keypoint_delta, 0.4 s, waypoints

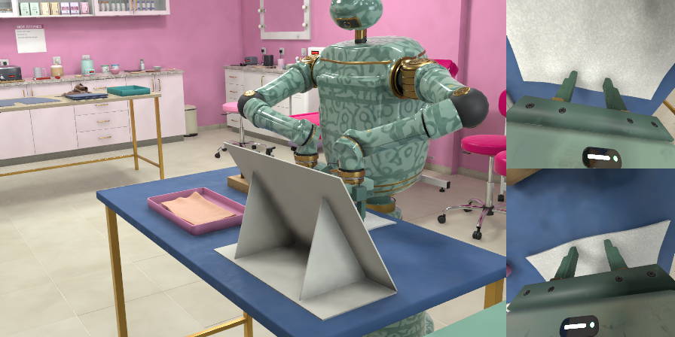R 144 512 1586, 1 100 -3, 90 0 44, 49. L 241 512 1398, 0 100 -1, 90 0 44, 49. Base. Camera 527, -1 24 97, 100 3 0

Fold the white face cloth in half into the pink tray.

R500502499505501504494501499 L500502500495500498506501503 B500500500
